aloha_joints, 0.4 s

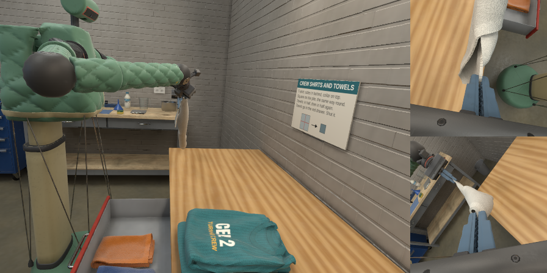R joints 65 75 -67 126 122 -42 168, 630 -221 1277, 18 85 -49, 76 -43 -48, 2. L joints 65 61 -70 124 96 -65 -33, 625 162 1167, 0 -57 -82, -100 0 0, 3. Torso joints 872. Base. Camera 542 -1461 1387, 16 96 -24, 99 -14 7
[1.135, 1.063, -1.226, 2.169, 1.682, -1.129, -0.569, 0.03, 1.140, 1.307, -1.170, 2.204, 2.133, -0.734, 2.940, 0.02, 0.872, 0.000, 0.000, 0.000]

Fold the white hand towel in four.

[1.194, 1.067, -1.252, 2.221, 1.614, -1.267, -0.476, 0.02, 1.010, 1.344, -1.175, 2.224, 2.298, -0.614, 2.881, 0.00, 0.872, 0.000, 0.000, 0.000]
